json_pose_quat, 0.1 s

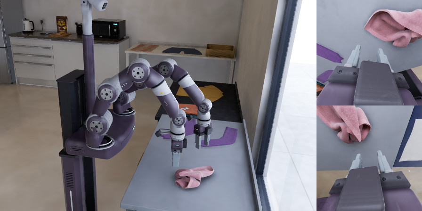R 414 -143 970, -1 -1 -100, 17 -98 1, 47. L 530 85 950, 4 0 -100, -66 -75 -2, 51. Base. Camera 537 -1340 1723, -16 92 -37, 98 19 4
{"right": {"position": [0.414, -0.143, 0.970], "rotation": [0.003, 0.996, 0.087, -0.006], "gripper": 0.047}, "left": {"position": [0.530, 0.085, 0.950], "rotation": [0.006, -0.935, 0.355, -0.017], "gripper": 0.051}, "base": [0.000, 0.000, 0.000]}

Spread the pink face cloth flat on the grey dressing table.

{"right": {"position": [0.433, -0.124, 0.941], "rotation": [0.000, 0.993, 0.117, -0.003], "gripper": 0.042}, "left": {"position": [0.552, 0.068, 0.909], "rotation": [0.011, -0.886, 0.462, -0.024], "gripper": 0.047}}
